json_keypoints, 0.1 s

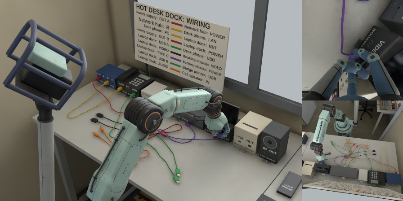R 629 -79 45, 27 -2 -96, 96 -2 27, 19, tips 0 28 102, 12 2 147, -11 3 147. Base. Camera -501 -759 1179, 59 56 -58, 65 -76 -7
{"arm": {"points": [596.5, -76.4, 160.0, 610.9, -78.6, 39.3, 648.0, -79.4, 49.9], "thumb": [0.0, 28.2, 102.0], "index": [11.9, 1.9, 147.2], "middle": [-11.3, 3.1, 147.4]}, "base": [0.0, 0.0, 0.000]}

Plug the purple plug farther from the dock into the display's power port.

{"arm": {"points": [598.5, -76.1, 159.0, 614.6, -78.2, 38.8, 648.1, -79.0, 48.4], "thumb": [0.0, 28.3, 101.9], "index": [-8.4, 1.3, 137.7], "middle": [8.9, 3.2, 137.9]}, "base": [0.0, 0.1, 0.000]}
